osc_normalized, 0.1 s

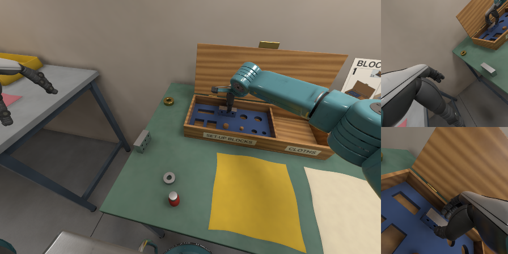R 672 -42 72, 0 0 -100, 100 0 0, 31, tips 15 24 124, 20 70 125, 3 70 124. L 344 451 266, 0 0 -100, -100 0 0, 96, tips 15 12 123, 21 -106 124, 4 -106 125. Base. Head 12 48. Camera 148 16 495, 66 14 -74, 21 -98 0

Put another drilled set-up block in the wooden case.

[0.003, 0.000, 0.010, 0.000, 0.000, 0.000, 0.35, 0.000, 0.000, 0.000, 0.006, -0.005, -0.001, 0.000, -0.007, 0.000, 0.000, 0.000, 0.000, 0.000, 0.000, 0.000, -1.00, 0.000, 0.000, 0.000, 0.000, 0.000, 0.000, 0.000, 0.000, 0.000, 0.000, 0.000, 0.000, 0.000, 0.000]
